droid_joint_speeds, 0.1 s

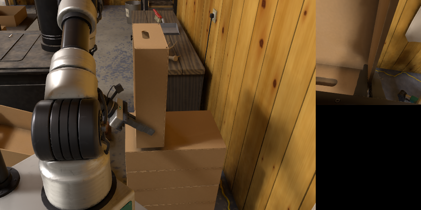R joints -46 58 5 112 -81 60 -11, 449 162 759, 58 -58 -58, -71 -71 0, 5. Torso joints 163. Camera -213 -390 1426, 66 52 -54, 63 -77 3

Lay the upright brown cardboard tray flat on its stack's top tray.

[-0.10, 0.01, 0.08, -0.05, 0.13, 0.09, -0.02, 1.00, 0.000]
